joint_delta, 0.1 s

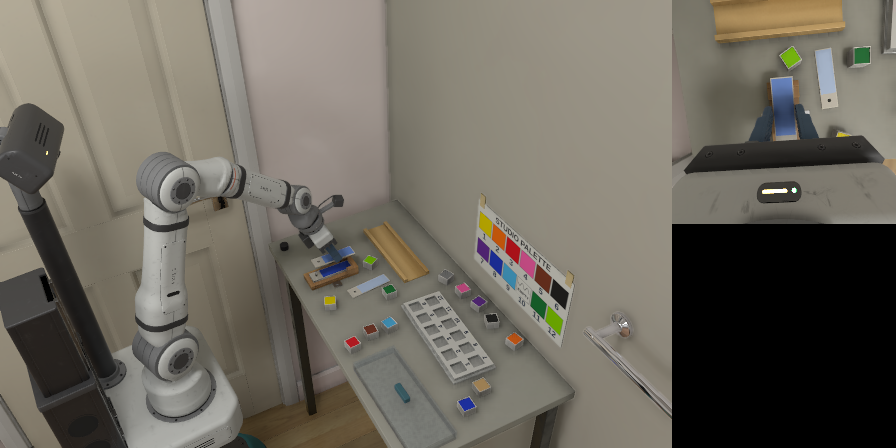R joints -16 11 121 -19 27 36, 545 106 876, 39 -4 -92, -9 -100 1, 32. Torso joints 346. Base. Camera -29 -1069 2022, 35 70 -63, 87 -50 -7

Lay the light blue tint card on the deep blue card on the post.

R500499503500497500499 B500500500
